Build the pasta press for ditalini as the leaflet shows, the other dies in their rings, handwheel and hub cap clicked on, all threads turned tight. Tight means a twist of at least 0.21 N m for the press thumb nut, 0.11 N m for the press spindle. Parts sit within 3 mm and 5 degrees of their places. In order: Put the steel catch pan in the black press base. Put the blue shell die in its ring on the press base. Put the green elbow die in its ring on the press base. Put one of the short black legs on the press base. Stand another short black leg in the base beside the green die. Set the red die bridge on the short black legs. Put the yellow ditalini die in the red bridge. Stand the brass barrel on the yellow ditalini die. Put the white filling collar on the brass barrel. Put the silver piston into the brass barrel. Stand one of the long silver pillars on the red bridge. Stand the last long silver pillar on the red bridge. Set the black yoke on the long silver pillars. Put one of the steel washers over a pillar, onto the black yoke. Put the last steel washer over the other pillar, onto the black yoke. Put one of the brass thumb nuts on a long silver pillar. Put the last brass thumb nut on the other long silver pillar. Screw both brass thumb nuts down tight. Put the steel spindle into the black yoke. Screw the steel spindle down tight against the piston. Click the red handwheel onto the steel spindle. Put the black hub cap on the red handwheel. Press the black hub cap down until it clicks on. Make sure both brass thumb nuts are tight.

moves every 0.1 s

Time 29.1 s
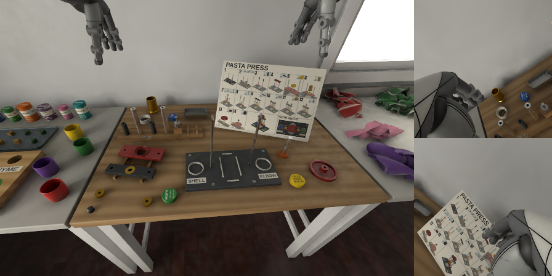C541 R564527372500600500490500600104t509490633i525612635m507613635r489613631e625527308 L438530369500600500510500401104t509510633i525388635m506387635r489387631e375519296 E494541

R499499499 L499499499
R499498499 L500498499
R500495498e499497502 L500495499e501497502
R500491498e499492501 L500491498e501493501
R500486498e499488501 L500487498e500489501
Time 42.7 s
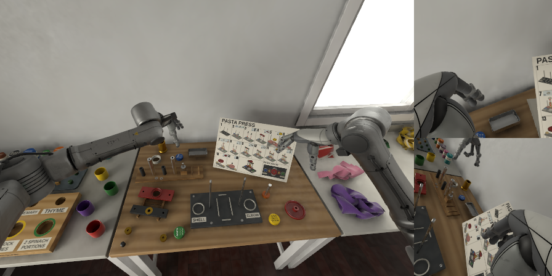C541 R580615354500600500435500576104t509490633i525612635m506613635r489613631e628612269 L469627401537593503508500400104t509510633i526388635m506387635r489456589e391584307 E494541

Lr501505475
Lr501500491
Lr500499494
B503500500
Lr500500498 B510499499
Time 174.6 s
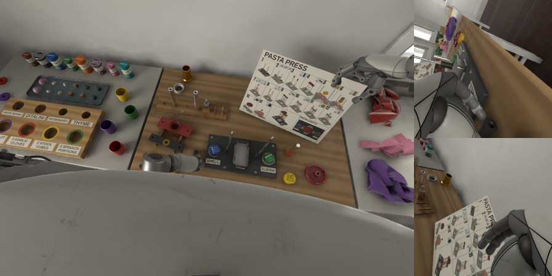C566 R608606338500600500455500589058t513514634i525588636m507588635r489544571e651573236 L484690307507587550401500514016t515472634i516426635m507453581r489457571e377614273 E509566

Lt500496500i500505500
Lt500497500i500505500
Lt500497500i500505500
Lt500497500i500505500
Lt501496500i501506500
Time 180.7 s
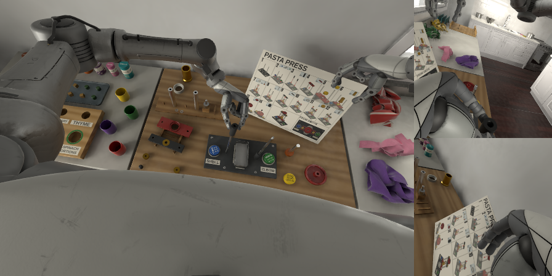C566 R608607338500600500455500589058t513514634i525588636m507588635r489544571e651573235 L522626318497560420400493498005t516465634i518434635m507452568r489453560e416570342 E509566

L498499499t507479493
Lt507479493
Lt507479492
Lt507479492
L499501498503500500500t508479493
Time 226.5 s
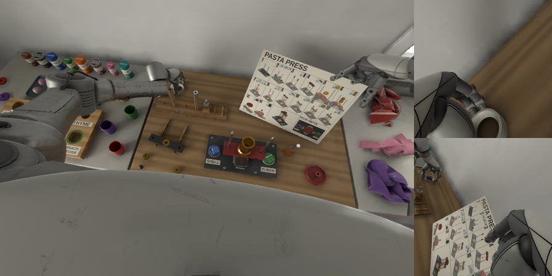C566 R609606338500600501456499590071t509491633i517608636m507548584r489544571e632607246 L460690412500600500459500409052t513483634i525416635m506415635r489456564e407595326 E509566

Ri500504499m500499496 Lt501478496m500512498r500499497
R499500498500499500500t500502501i500501500 L499497499t501478496
R498504497500497500500t501506501i500497500 L499490498t501478496r500499499
R497511494500494500500t502509500i500492500 L501482498t501478496r500498499e493486506
R494521490500489500500t502509500i500491500 L506470494500501500500t501478496e488479507
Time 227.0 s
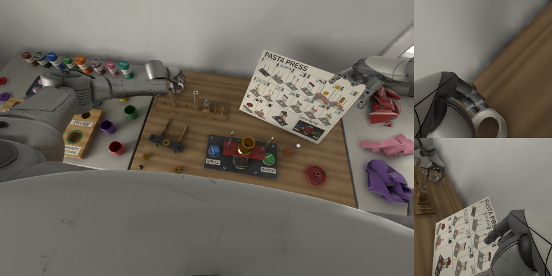C566 R608608337500600501452499588064t510496635i516604636m507547580r489544571e632607244 L461686412500600500459500409052t513483634i526416635m507415636r489454561e404592326 E509566

R493530487500484500500i500491500e493510487 L512462489500502500500t501478496
R492535484500481500500t501505499i500490500e493510485 L522459482500504500500t501478496
R492536483500481500500t501507500i500489500e494508485 L530461476499505500500t501478496
R492537484500481500500t502510500i500489500e495506487 L534462474499506500500t501478496
R491538484499480500500t502510500i500490500e495506490 L535463473499506500500t501478496
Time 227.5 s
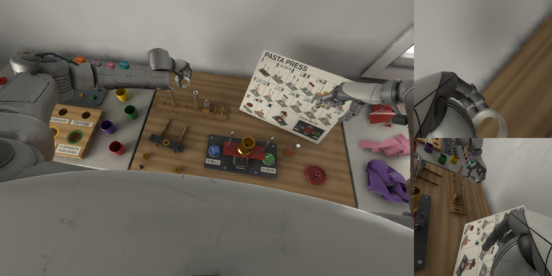C566 R604627330499600501426499567044t512508634i516588636m507547580r489544571e628612235 L473666403500600501453501412052t513483634i526416635m507415636r489453560e397582328 E509566

R491537484499480500500t502511500i500490500 L535466472499505500500t501478496
R491537484500481499500t502511501i500489500 L537469470499504500500t501478496
R491537484500481499500t502509501i500494500 L537474467499504499500t500478496
R491536484500480500500t501507500i500494500 L538477465500503499500t500478496
R492535484500481500500t501508500 L538481463500502500500t500478496e515502507
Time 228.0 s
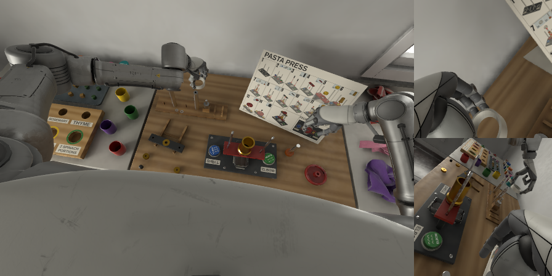C566 R599648322500600500407500536022t514523635i517575636m507547580r489544571e626614231 L493651387500600501447501415052t513483634i526416635m507415636r489453560e399579331 E509566

R493533486500483500500t500502499i500493499 L537485461t500478496e519504508
R494525489500487500500t501511497i502486496m500500497r500500498 L537488459499501500500t500478496e521507507
R495515493500492499500t500501500i499500500m499500500r500500501 L536489458t500478496e523510506
R497506496500496499500t500503500i500499500m500500501r500500501 L534491457500501500500t500478496e525512505
Rt500510498i500494498m500500498r500500498 L533493455500502500500t500478496e527514504
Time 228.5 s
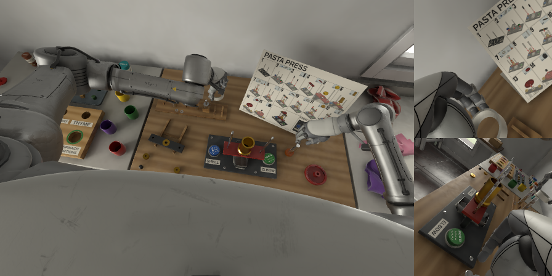C566 R597660317500600500401500516012t515529634i517568635m506547580r489543571e625615230 L512644365500600500446500416052t513483634i526416635m507415636r489453560e410583334 E509566

Rt500499501i499504501m500500501r501500500 L533495454t500478496e529515503
Rm500500501r500500501 L532495453t500478496e532516502
Ri499509502r500500502 L532495453500501500500t500478496m500512497e535516501
L531496453500502500500t500478496e537516499
L529497453500502500500t500478496e536516497
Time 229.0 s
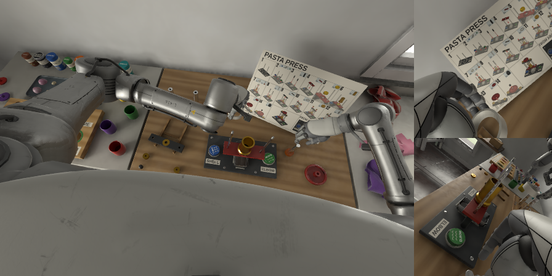C566 R597660317500600500401500516015t515529635i516572636m507547580r489544571e625615230 L530642341500600501444501417052t513483634i526416635m507415636r489453560e427592335 E509566

L525500451499503500500t500478496e535516494
L518503450499504500500t500478496e528517492
L510506451500505500500t500478496e522517490
L505506463500504500500t500478496e514513491
L502504476500503500500t500478496e509507494
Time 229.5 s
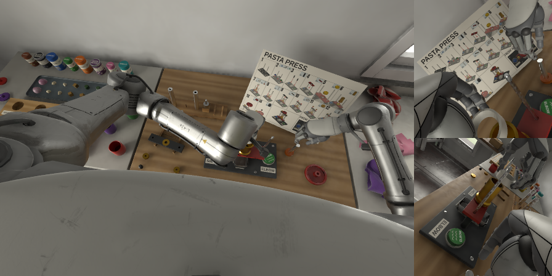C566 R597660317500600500401500516015t515528635i516572636m507547580r489544571e625615231 L539644317500600501438501421052t513483634i526416635m507415636r489453560e441601330 E509566

L500503488t500478496
L499501496499501500500t500478496
Lt500478496
Lt500478496
L499499499t500478496
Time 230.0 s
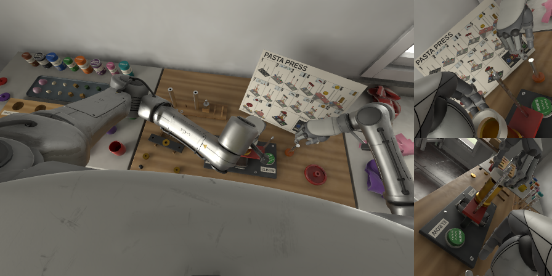C566 R597660317500600500401500516015t515528635i516572636m507547580r489544571e625615231 L539645314500600500437500422052t513483634i526416635m507415636r489453560e441602329 E509566

Lt500478496
L499500499501500500500t500478496
L499503500t500478496
L499506500502499500500t500478496
L499508499t500478496
L499508499501500500500t500478496
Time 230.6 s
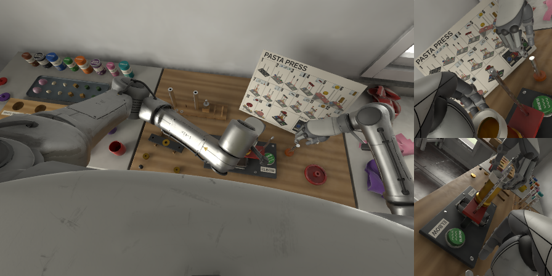C566 R597660317500600500401500516015t515528635i516572636m507547580r489544571e625615230 L539648314500600502438501422052t513483634i526416635m507415636r489453560e442603328 E509566

L499506500t500478496
L499503499t500478496
Lt500478496
Lt500478496
L499500499t500478496
Lt500478496
Lt500489499i499506500m500506499
L499499499t500499500i500500501m500501500
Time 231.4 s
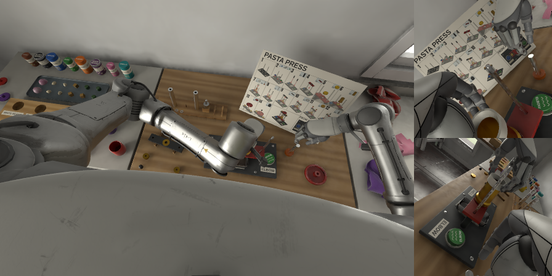C566 R597660317500600500401500516015t515528635i516572636m507547580r489544571e625615231 L539649314500600502437501422052t513484634i526416635m507415636r489453560e442604328 E509566

Lt500501500i500499500m500499500
hold
Lt500501500i500499499m500499500
Li500499500m500499500
Lt499504500i500495500m500495500
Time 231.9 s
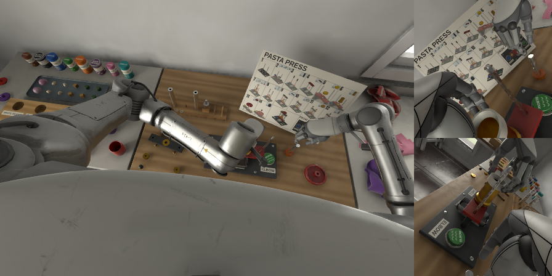C566 R597660317500600500401500516015t515528635i516572636m507547580r489544571e625615231 L539649314500600502437501422057t513486634i526413635m507413636r489453560e442604328 E509566

Lt499506500i500493500m500493500r500502505
Lt499505500m500495500
L498499499r500501506
Lr500501506
L498499499r500501505
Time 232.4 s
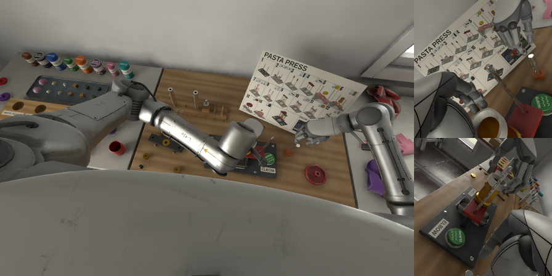C566 R597660317500600500401500516015t515528635i516572636m507547580r489544571e625615231 L539649314500600502437502422068t512492634i526407635m507407636r489456568e441604328 E509566

Lr500501504
Lr500501502
L499498499
R499504500 L499494499
R500510500 L499489499
R500515500 L499487500
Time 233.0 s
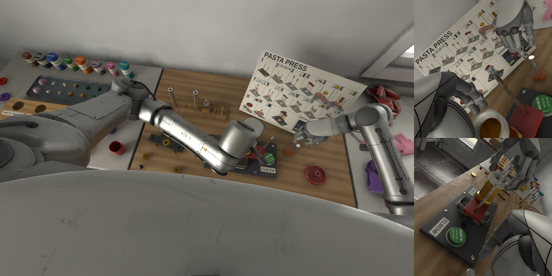C566 R597662317500600500401500516015t515528635i516572636m507547580r489544571e624616231 L539647314500600502437501422069t512492634i526407635m507407636r489457571e442603328 E509566

R499518500 L499487500e503492506
R499515499 L499491499
R499510499t501504500i500498500
R499506499500500500500t501507500i500495500
R499503499i500495500
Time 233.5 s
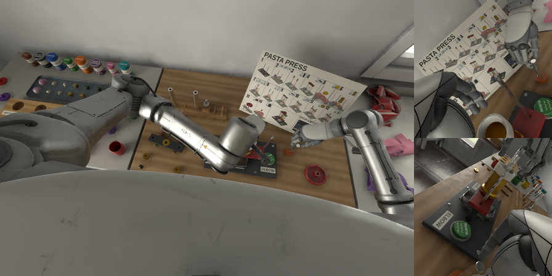C566 R597670317500600500401500516011t515532635i517571636m507547580r489544571e622618231 L539644314500600502437502422069t512492634i526407635m507407636r489457571e442601330 E509566

Rt501506500i500494500
Rt501505500i501494500
Rt501505500i501494500
Rt501505498i501495498
Rt501513495i501488495m500500497r500500497
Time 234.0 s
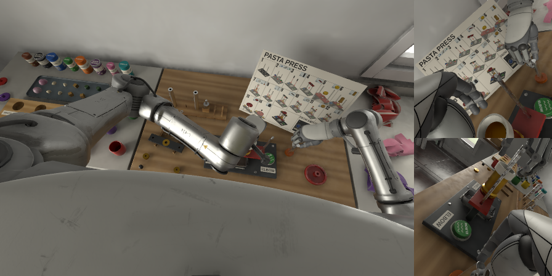C566 R597670318500600500401500516003t516537635i517565636m507547580r489544571e622618231 L539644314500600502437502422069t512492634i526407635m507407636r489457571e442601330 E509566

R499500499t502520492i503481492
Rt502522492i503480492m500500496r500500497
Rt502521492m500500497r500500497
Rt502520492m500500497r500500497
Rt502520492i504480492m500500497r500500497
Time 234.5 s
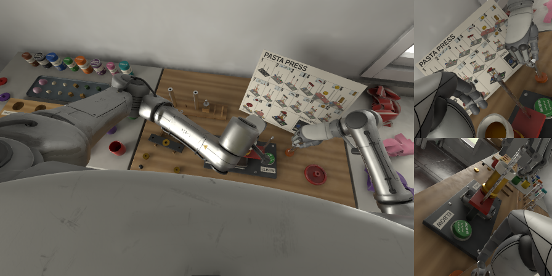C566 R597670317500600500401500516001t517538634i517564635m507548576r489544566e622618231 L539644314500600502437502422069t512492634i526407635m507407636r489457571e442601330 E509566

Rt502520493m500500497r500501497
Rt502520493m500500497r500501497
Rt502520493m500500497r500501497
Rt502520493m500500497r500501497
Rt502520493m500500497
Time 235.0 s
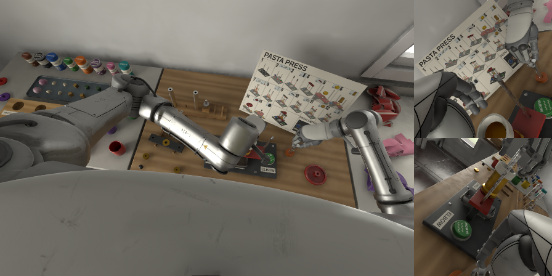C566 R597670317500600500401500516001t517539634i519564635m507548571r489545562e622618231 L539644314500600502437502422069t512492634i526407635m507407636r489457571e442601330 E509566

Rt502520493m500501497r500501499
Rt502520493r500501499
R499499500t503520493
Rt503520493
Rt503520493
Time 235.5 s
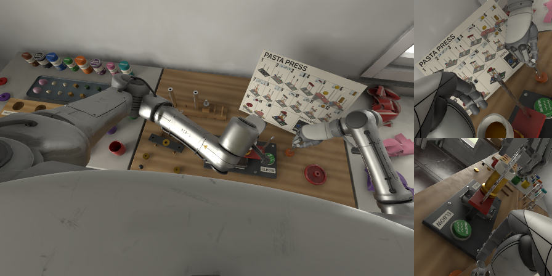C566 R597670318500600500401500516002t517539634i519564635m507549568r489546560e622618231 L539644314500600502437502422069t512492634i526407635m507407636r489457571e442601330 E509566

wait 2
Li499499500m500501499
Lt499504500i497494501m499513496
Lt498511501i494487501m498533480
Lt497516499i493484499m499539461
Lt498513499i494488498m501530457
Lm501513470
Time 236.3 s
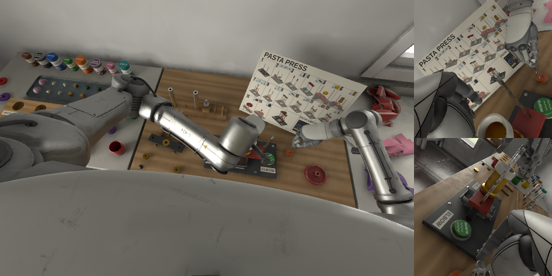C566 R597670318500600500401500516002t517539634i519564635m507549568r489546560e622618231 L539644314500600502437502422071t509507634i518390635m506449598r489457571e442601330 E509566

hold
Lt500501500m500502493
Lm500500495
R499495499e498502502 L499496502500501500500t501494501i500504501
R499488499 L499491507500502500500t501491501i499507501
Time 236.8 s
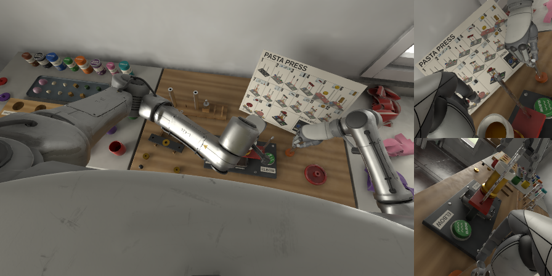C566 R597670318500600500401500515002t517539634i519564635m507549568r489546560e622618231 L539643314500600502437501422071t509508633i517389635m506453581r489457571e442601330 E509566

R497477500500499500500 L500483515499504500500t502489500i500509501
R493464500500496500500 L501473524499506499500t502490500i500510500
R486457500500492500500 L499468532499509498500t502491500i500510500
R477454500500488500500 L494468537498511498500t502491500i500510500e474462520
R470455501500484500500 L485474539498513498500t502490500i500510500e464460517
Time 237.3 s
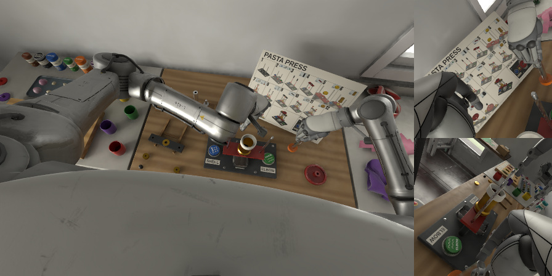C566 R591651318500600501400500505002t517539634i519564635m507549568r489546560e626613235 L539630328501600500427501431047t512492634i516405635m506453580r489457571e435587338 E509566

R465457502499483500500t505520492e510485535 L476481541497515498500t502489500i500511500
R462459503499483500500t505520492e512480539 L470488542497517498500t502490500i500511500
R460462504500483500500t505520492e512475543 L467491542496518497500t502491500i500511500
R458465503500483501500t506520493e507477546 L465495541496517497500t501492500i499505500
R456468502499484501500t506520493e498483547 L463499539497516498500i500505500
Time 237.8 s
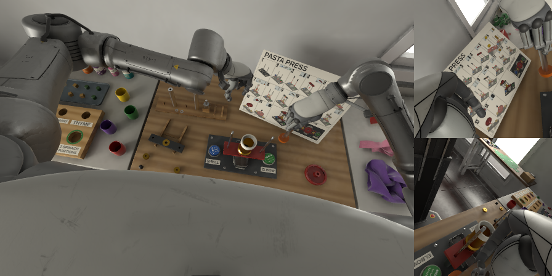C566 R572631320501600501404501474002t517539634i519565635m507549568r489546560e632603255 L525624350503600493410500457024t514477634i516420636m506453580r489457571e411566341 E509566

R454473501499484501500t506520493e495482548 L461504537497516499500t499502500i500504500
R451477499500484501500t506520493e488487548 L459508535497514499500t500495499i501512498m500500498r500500498
R451484494500485501500t506520492 L458513532497513499500t500499500i500502500m501500500r500499500
R452492486499487501500t506520492 L457516528497512499500t500495499i500504499r500499500e489490496
R459498483499489501500t506520492 L456517524498511500500t500501501i499496501m500500501r500500501e489503494
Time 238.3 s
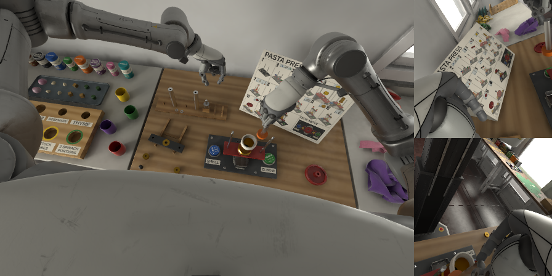C566 R548621317501600500415501448002t517539634i519565635m507549568r489546560e625599277 L504630368503599487402501482017t515474634i517427635m507453580r489456571e401551339 E509566

R470501485500492501500t506520493 L455519519498511500500e489510493
R483501490500495501500t507520493 L454519516498511500500
Rt507520493 L454520515498510501500
Rt507520493 L454521515498510501500
Rt507520492 L454521515498510501500
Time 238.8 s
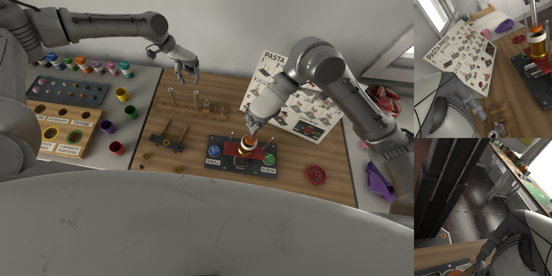C566 R539622313500600500419500441002t517539634i519565635m507549568r489546560e620602281 L479641378501598483400501500020t514475635i516425636m507453580r489456571e394559334 E509566

Rt507520492 L455520515498509501500e504516499
Rt507520492 L457519514498509501500e508514501
Rt507520493 L464516511499508501500e510513503
Rt507520493 L475511507499505501500
Rt508520493 L487505504500503501500
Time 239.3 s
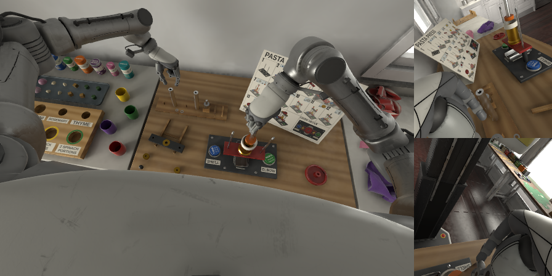C566 R539622313500600500419500441002t517539634i519565635m507549568r489546560e620602280 L458650385498598480401501514020t514475635i516425636m507453580r489456571e396565333 E509566

Rt508520492
Rt508520492
Rt508520492 L500499498500500501500
Rt508520493
Rt508520493 L500499499
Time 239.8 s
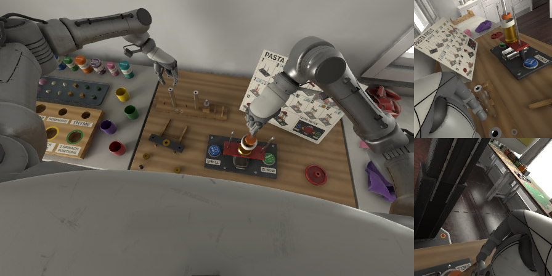C566 R539622313500600500419500441001t517539634i519565635m507549568r489546560e620602281 L457651386497598479401500516020t514475635i516425636m507453580r489456571e396566334 E509566

Rt508520493
Rt508520492 L502498499
R501500499t509520492
Rt509520492
Rt509520493
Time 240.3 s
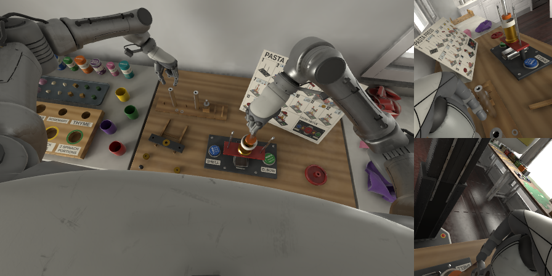C566 R539622314500600500419500441001t517539634i519565635m507549568r489546560e620602280 L457650386497598479401500516020t514475635i516425636m507453580r489456571e396566334 E509566

R500499498t509520493
Rt509520493
R502502499501500502500t509520492
R504505499501500504500t509520492
R504508498500500504500t509520492
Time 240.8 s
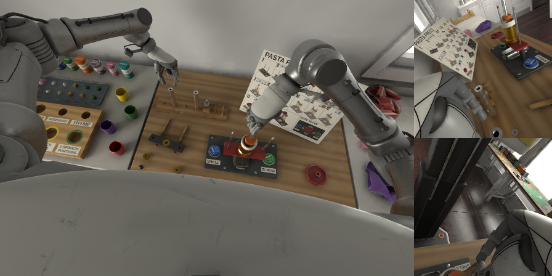C566 R540623313497600500419498441001t517539634i519565635m507549568r489546560e621603278 L457650386497598479401500516020t514475635i516425636m507453580r489456571e397566334 E509566

R502510498t509520493
R500511499t510520493
R499510499t510520493
R500507499t510520492
R500504499t510520492
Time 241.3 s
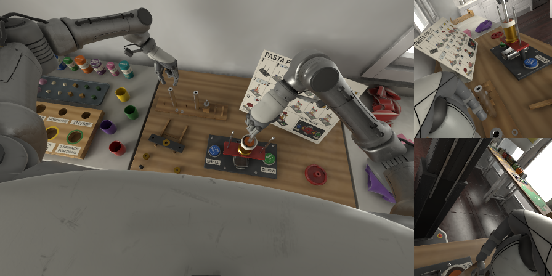C566 R540629313495600500419496441002t517539634i519565635m507549568r489546560e621605275 L457651386497598479401500515020t514475635i516425636m507453580r489456571e397566334 E509566

Rt510520492
R500500498t510520493
Rt510520493
Rt510520493
R501500499t510520492
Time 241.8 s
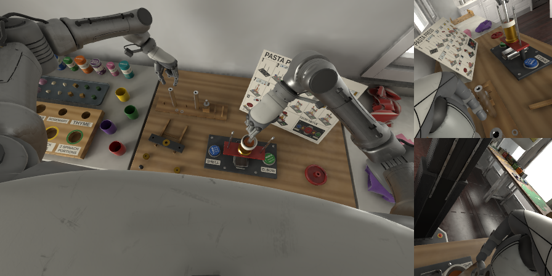C566 R540629313495600500419496441002t517539634i519565635m507549568r489546560e621606275 L457650386497598480401500516020t514475635i516425636m507453580r489456571e397566334 E509566

R501503499t510520492
R500508499t510520492
R499516498t510520493
R499522498t510520493
R500524499t510520493
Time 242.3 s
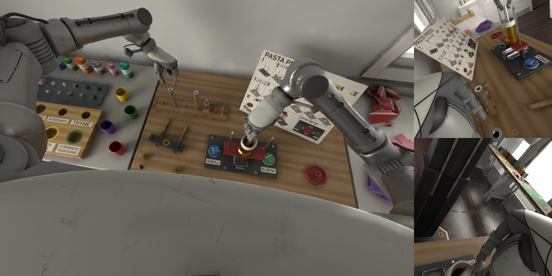C566 R540636313496600500419496441002t517539634i519565635m507549568r489546560e620608272 L457650386497598480401500516020t514475635i516425636m507453580r489456571e397566334 E509566

R500523498t510520492
R500517498t510520492
R500511498t510520492
R500506499t510520493
R500503499t510520493
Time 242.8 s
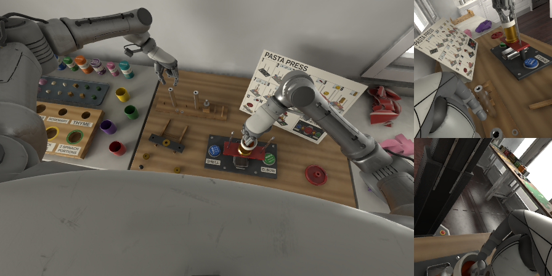C566 R540645313496600500419496441001t517539634i519565635m507549568r489546560e619611269 L457650386497598480401500515020t514475635i516425636m507453580r489456571e397566334 E509566

Rt510520493
Rt510520492
Rt510520492
R500500499t510520492
Rt508515495i501484494
R500499499t503505499i500495499e497502500
Rt500499500i500501500
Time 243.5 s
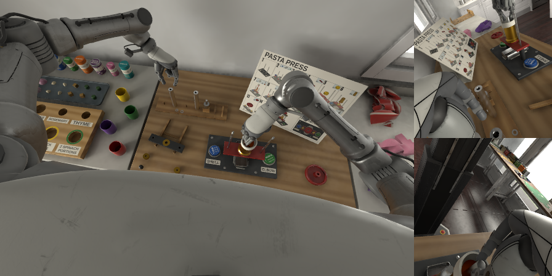C566 R540645313495600500419496441002t517538634i518565635m507549568r489546560e619612269 L457651386497598479401500516020t514475635i516425636m507453580r489456571e397566334 E509566

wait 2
Rt500499500i500501500
Rt499498500i500503500
Rt499493500i500506500m500499504r500499503
Ri499505500m500499506r500499506
Ri498502500m500500506r500499506
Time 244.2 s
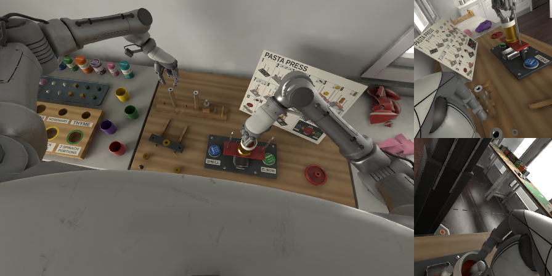C566 R540645313495600500419496441012t515531634i518572636m507548571r489545563e618612269 L457651386497598479401500516020t514475635i516425636m507453580r489456571e397566334 E509566

R500497499m500500507r500499506 L501501498
R500493499m500500502r500499505 L501507497
R501489499m500500502r500499504 L501513496
R501488499m500500502 L500516495
R500489499 L500516495
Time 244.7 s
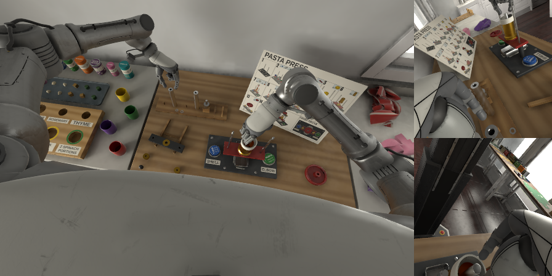C566 R540641313496600500419497441014t515530634i517572636m507548577r489544571e619610270 L457656385497598479401500516020t514475635i516425636m507453580r489456571e398569334 E509566

Rm500500502 L500512496
Rm500500502 L500508497t501495500i500503500
Rr500500501 L500504498t501493500i500506500
L500502498t501493500
Lt501494500i500506500
